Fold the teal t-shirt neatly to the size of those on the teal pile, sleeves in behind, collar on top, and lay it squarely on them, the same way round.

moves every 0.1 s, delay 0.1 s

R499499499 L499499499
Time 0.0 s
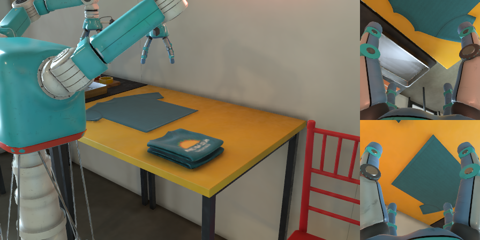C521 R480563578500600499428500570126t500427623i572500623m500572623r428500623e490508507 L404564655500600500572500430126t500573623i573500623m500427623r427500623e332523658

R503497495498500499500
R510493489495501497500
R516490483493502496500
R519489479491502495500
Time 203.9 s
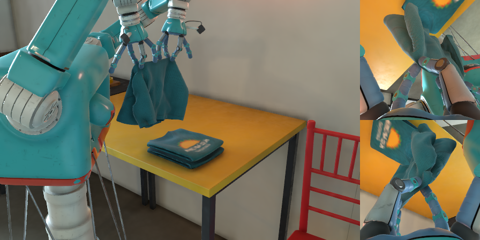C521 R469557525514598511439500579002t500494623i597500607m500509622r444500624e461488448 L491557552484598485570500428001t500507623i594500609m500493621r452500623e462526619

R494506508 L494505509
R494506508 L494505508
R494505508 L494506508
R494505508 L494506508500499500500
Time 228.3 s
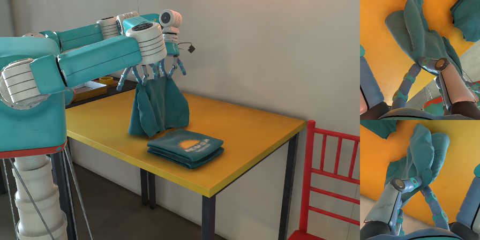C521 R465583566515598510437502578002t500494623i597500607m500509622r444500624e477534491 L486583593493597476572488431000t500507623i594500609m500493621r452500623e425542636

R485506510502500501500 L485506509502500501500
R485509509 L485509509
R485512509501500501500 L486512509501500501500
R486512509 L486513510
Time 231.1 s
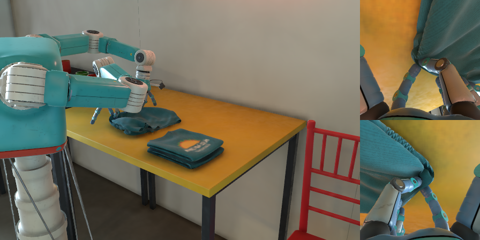C521 R432624591507598520437489577002t500494623i597500607m500509622r444500624e460578516 L453625619484597484571500430000t500507623i594500609m500493621r452500623e399559662

hold
hold
R499498500
Rt500489501i499500501m500508502r468500491 Lt500510499i502500500m500491502r467500495
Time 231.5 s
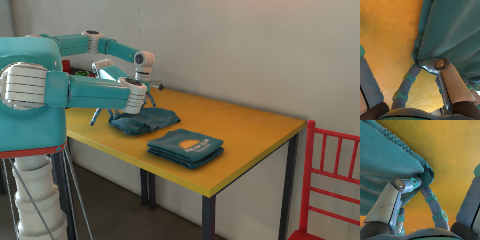C521 R432625591507598520437489577002t500494623i597500607m500509622r444500624e460578516 L453625619484597484571500430001t500507623i594500609m500493621r452500623e399559662

Rt500477500m500519502r465500489 L499498500t500521499m500480502r453500486
R499498500t500472499m500528501r468500486 Lt500528498m500470501r463500489
Rt500482499m500518500r486500491 L499498500t500518500m500480501r479500489
Rt500493500m500509500r492500493 Lt500507500m500491500r492500494
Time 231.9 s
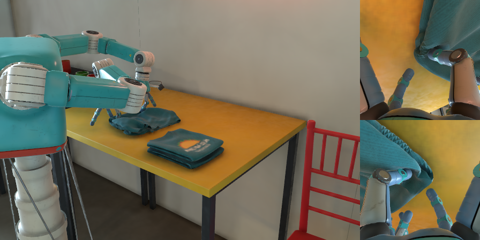C521 R431625591507598520437489577049t500468622i596500608m500531623r409500612e460578516 L453625619484597484571500430049t500532622i596500608m500469623r408500612e399559662

Rt500500501m500501500r495500496 Lt500500501
Lr498500498
R499498499 L499498500r497500497
hold
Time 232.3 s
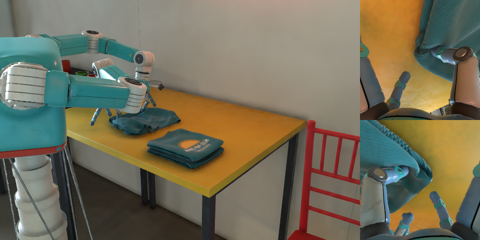C521 R431625591507598520437489577050t500468623i596500608m500532623r403500608e460578516 L453625619484597484571500430050t500532623i596500609m500468623r406500611e399559662

L499497500
R500497500 L499497500
R500496500 L499496501
R500495500 L499495501
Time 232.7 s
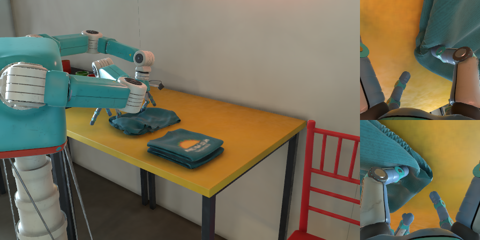C521 R431624591507598520437488577050t500468623i596500608m500532623r403500608e460578516 L453624620484597484571500430050t500532623i596500609m500468623r406500611e398558663

R499495499 L499494500
R499495499 L498494500
R499495500 L498495500
R500493500 L499494500
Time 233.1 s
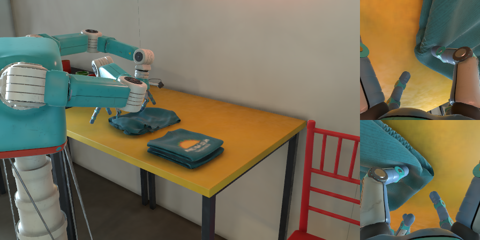C521 R431623591507598520437488577050t500468623i596500608m500532623r404500608e460577516 L452622620484597484571500430050t500532623i596500609m500468623r406500611e398558663

R500491498 L500491500
R501489497 L500488499
R502488498 L500488498
R502487498e502499498 L501488498
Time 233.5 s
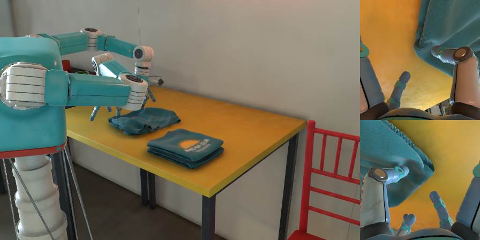C521 R432619591507598520437488577050t500468623i596500608m500532623r404500608e461575516 L452619620484598484571500430050t500532623i596500609m500468623r406500611e398556663

R502488497 L501488499
R501490498 L500489499
R500494499500500500500
hold
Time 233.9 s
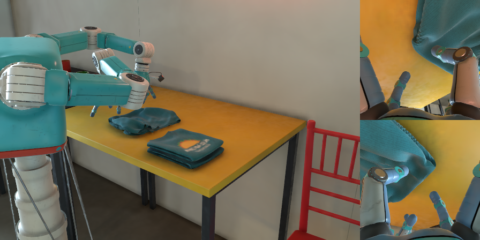C521 R433615590507598520437488577050t500468623i596500608m500532623r404500608e461574516 L453615619484598484571500430050t500532623i596500609m500468623r406500611e398554663

hold
R504494494
R508490488
R510488485500499501500 L500498499
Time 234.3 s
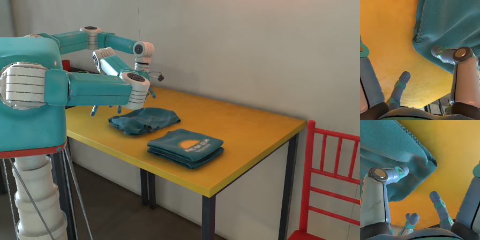C521 R435613588507598520437488577050t500468623i596500608m500532623r404500608e463574513 L453615619484598484571500430050t500532623i596500609m500468623r406500611e398554663

R510489485499499501500
R510489485
R509488485
R510488485499500501500
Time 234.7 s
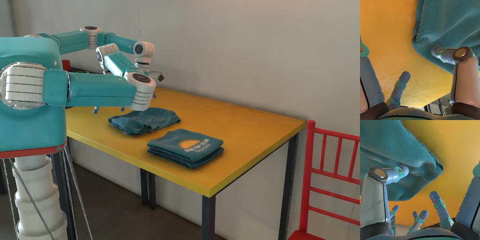C521 R438609582505598520437488577050t500468623i596500608m500532623r404500608e467573509 L453615619484597484571500430050t500532623i596500609m500468623r406500611e398554663

R510489486
R510489486
R510489486
R513492484499499501500
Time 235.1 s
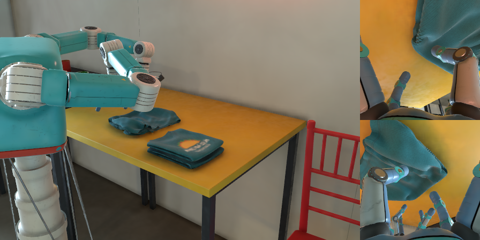C521 R443604575504598519437488577050t500468623i596500608m500532623r404500608e472571503 L453615619484598484571500430050t500532623i596500609m500468623r406500611e398554663

R516495483499498501500
R519496483500498501500
R519496483500498501500
R518497483
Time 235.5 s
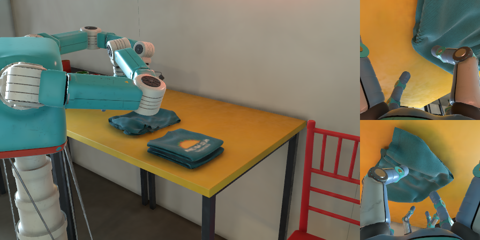C521 R451603567502598519435487575050t500468623i596500608m500532623r404500608e476572494 L453615619484597484571500430050t500532623i596500609m500468623r406500611e398554663

R518497483499498500500
R519497483499498501500
R519496483500498501500
R518496483500498501500
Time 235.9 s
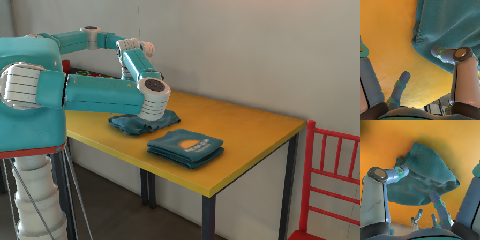C521 R459602560500598518433487573050t500468623i596500608m500532623r404500608e480572485 L453615619484597484571500430050t500532623i596500609m500468623r406500611e398554663

R518496483
R519497483500499501500
R519497483499498501500
R518497483e506494478
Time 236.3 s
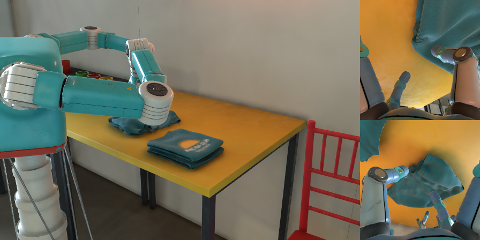C521 R466602553498598518432486572050t500468623i596500608m500532623r404500608e481572478 L453615619484598484571500430050t500532623i596500609m500468623r406500611e398554663

R518496483500498500500e506488478
R518496483500498501500e505491477
R517496484500498501500
R510497490
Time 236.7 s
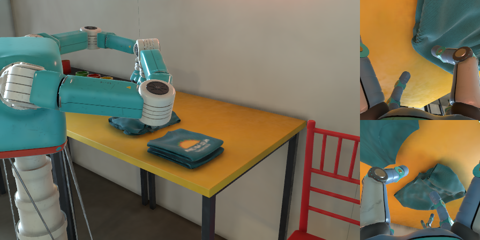C521 R474600545497598518430485570050t500468623i596500608m500532623r404500608e483568467 L453615619484598484571500430050t500532623i596500609m500468623r406500611e398554663

R503498497
hold
hold
hold
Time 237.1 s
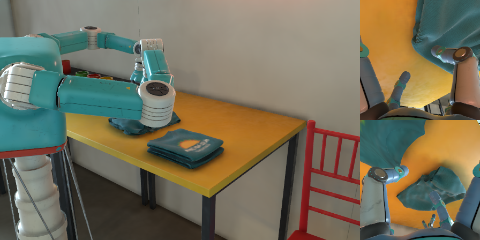C521 R475600544496598518430485569050t500468623i596500608m500532623r404500608e484568466 L453615619484598484571500430050t500532623i596500609m500468623r406500611e398554663

hold
hold
R499498500
hold
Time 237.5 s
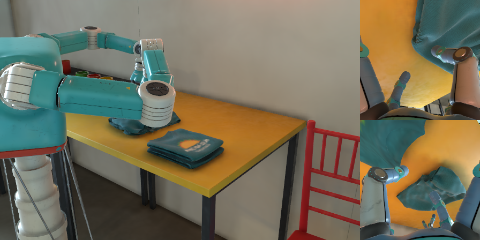C521 R475600544497598518430485569050t500468623i596500608m500532623r404500608e484568466 L453615619484598484571500430050t500532623i596500609m500468623r406500611e398554663

hold
hold
R498501500 L507498496501500499500
R497502501501501501500 L514497492502500498500
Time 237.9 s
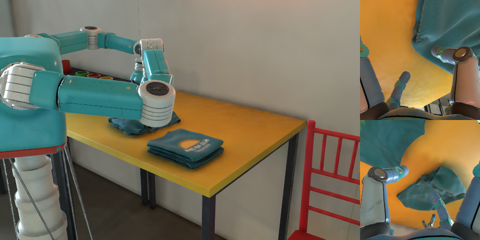C521 R475600544497598518430485569050t500468623i596500608m500532623r404500608e483569466 L454615619485598485571500430050t500532623i596500609m500468623r406500611e399554662

R497504501502501502500 L517497489502501498500
R497504502502501502500 L517497489502501498500
R496505502502501502500 L517497490502500498500
R495506502502502502500 L517497490502500498500
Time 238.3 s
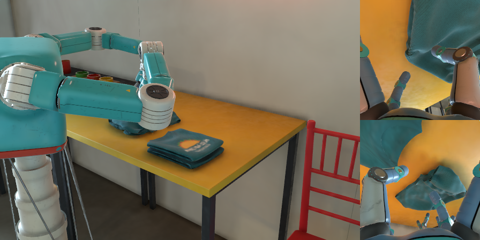C521 R474603545494598521431481570050t500468623i596500608m500532623r404500608e483571465 L462614614487598488571500429050t500532623i596500609m500468623r406500611e406555658

R495506502503502502500 L517497490502500498500
R494506502503501502500 L517496490502500498500
R494507502503501503500 L517496490502500498500
R494507502503502503500 L517497490502500498500
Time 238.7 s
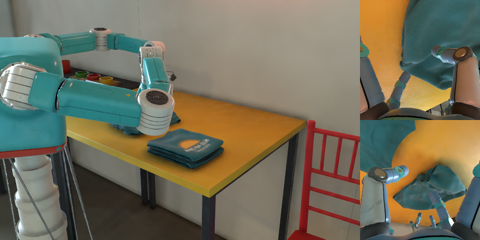C521 R472606547491596525434476571050t500468623i596500608m500532623r404500608e482575464 L469613610490599490571500429050t500532623i596500609m500468623r406500611e413555653

R495507503503502503500 L517497490502500497500
R494508503503502503500 L517497490502500497500
R494508503503502503500 L516500490502500498500
R494508502503502503500 L515503490502500499500
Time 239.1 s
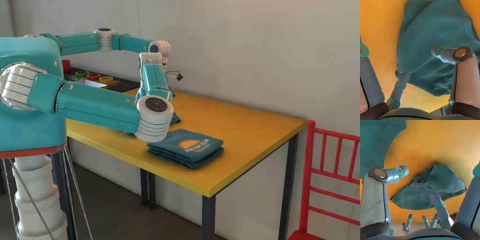C521 R470610548488595530437470572050t500468623i596500608m500532623r404500608e481579463 L477613605493600493571500429050t500532623i596500609m500468623r406500611e418555647

R495507502503502502500 L515504490502500498500
R494507503504502502500 L515504490502500498500
R494507503503501503500 L515504489502500498500
R495507502503501503500 L515505489
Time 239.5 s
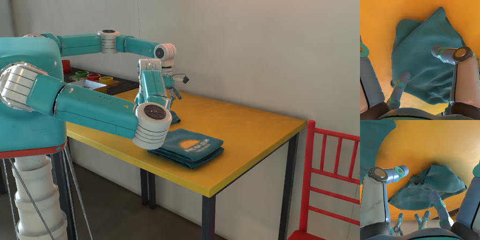C521 R468614550485593534440464572050t500468623i596500608m500532623r404500608e480583462 L483616601495600496571500429050t500532623i596500609m500468623r406500611e424556640

R495506502503502502500 L514504490501501498500
R495506502503502502500 L514504490502500498500
R495505502502501502500 L515504490502500498500
R496504501502501502500 L515504489502500498500
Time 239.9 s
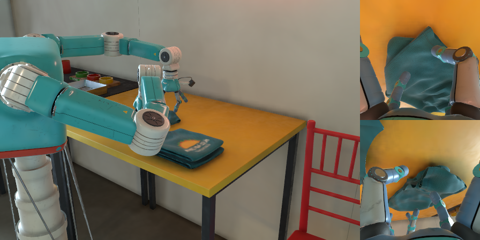C521 R466616551483591538443460571050t500468623i596500608m500532623r404500608e479586461 L489618597497600498571500429050t500532623i596500609m500468623r406500611e427557635

R497504502502501502500 L515504490502500498500
R497503501 L513504490
R498501500 L508502494501500499500
hold
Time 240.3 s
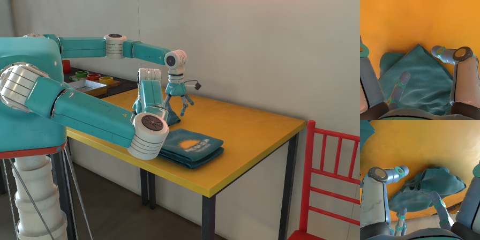C521 R465618551482590540444457571050t500468623i596500608m500532623r404500608e478588460 L495620592499600500571500429050t500532623i596500609m500468623r406500611e431558627

R499499500500501500500
hold
hold
R498499501501499501500 L499500499500507500500
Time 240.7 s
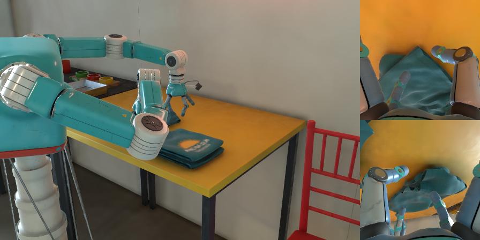C521 R465619551482590540445457572050t500468623i596500608m500532623r404500608e478588460 L496620592500600500571500429050t500532623i596500609m500468623r406500611e432559626

R496500503502499502500 L499501499500514501500
R496501504502499502500 L499501499500517501500
R496501504501499502500 L499501499499517501500
R496501504501499502500 L498501499499517501500
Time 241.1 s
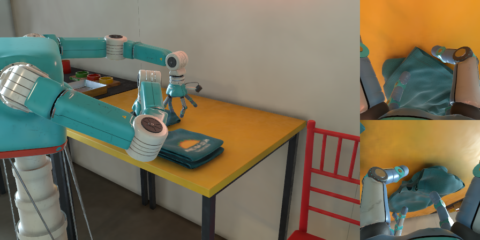C521 R464619553479588542445454570050t500468623i596500608m500532623r404500608e477590461 L495621592499600500553501415050t500532623i596500609m500468623r406500611e432559626

R496501504502499502500 L498501499500517501500
R496501503502499502500 L499501498500517501500
R496500504502498502500 L499501499500517501500
R496500504 L499501499500516501500
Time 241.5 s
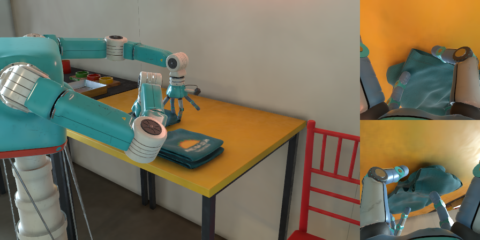C521 R462620555476586544445450567050t500468623i596500608m500532623r404500608e476592461 L495622592497600500530501405050t500532623i596500609m500468623r406500611e432560625

R496501504501499502500 L499502499500516501500
R496501503501499502500 L498502499500517501500
R496501503502499502500 L498501499499517501500
R496501504502499502500 L499501499499517501500
